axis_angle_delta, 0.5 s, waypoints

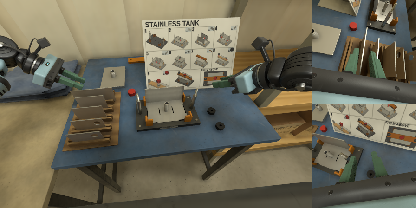R 521 -262 151, 63 37 -68, 50 -87 0, 34. L 590 240 126, 2 -77 -64, -100 -3 0, 24. Base. Head -5 50. Camera 181 -7 464, 64 -6 -77, -9 -100 0

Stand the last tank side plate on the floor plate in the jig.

right position: 0.0 0.0 0.0
left position: 0.2 -2.8 -4.6; rotation: 0.48 -0.61 0.63 0.1
base: 0.0 0.0 0.0
